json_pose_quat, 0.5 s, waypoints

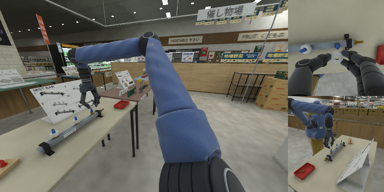R 806 -409 140, 0 0 -100, 10 -100 0, 26, tips 0 -24 176, 15 25 178, -15 24 178. Camera 108 -83 465, 52 -78 -35, -83 -56 0
{"arm": {"position": [0.806, -0.409, 0.140], "rotation": [0.001, -0.999, -0.048, -0.001], "gripper": 0.026, "thumb": [0.000, -0.024, 0.176], "index": [0.015, 0.025, 0.178], "middle": [-0.015, 0.024, 0.178]}}

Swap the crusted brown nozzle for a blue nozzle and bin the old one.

{"arm": {"position": [0.826, -0.407, 0.131], "gripper": 0.011, "thumb": [0.000, -0.013, 0.172], "index": [0.015, 0.016, 0.175], "middle": [-0.015, 0.015, 0.175]}}
